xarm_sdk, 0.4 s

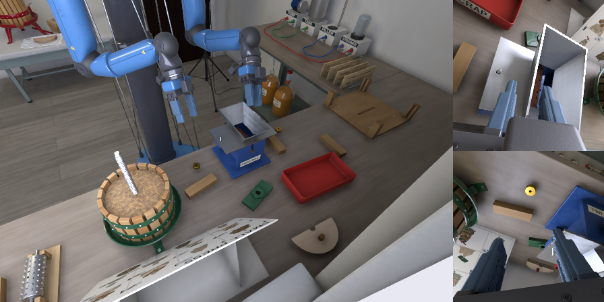R 410 -79 207, 49 -10 -87, -29 92 -26, 59. L 513 141 216, 58 -38 -72, -13 -92 38, 31. Base. Camera 964 -403 718, -50 46 -74, 66 75 2
right.set_servo_cartesian([410.5, -79.1, 207.1, -163.1, 25.0, -155.5])
right.set_gripper_position(537)
left.set_servo_cartesian([512.7, 141.2, 215.7, 152.5, -35.3, 8.6])
left.set_gripper_position(284)
base.move(0.0, 0.0, 0.0)

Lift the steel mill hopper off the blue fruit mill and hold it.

right.set_servo_cartesian([403.9, -76.9, 223.8, -168.6, 31.2, -170.2])
left.set_servo_cartesian([512.1, 136.3, 216.9, 153.9, -37.8, 4.8])
base.move(0.0, -0.1, 0.0)
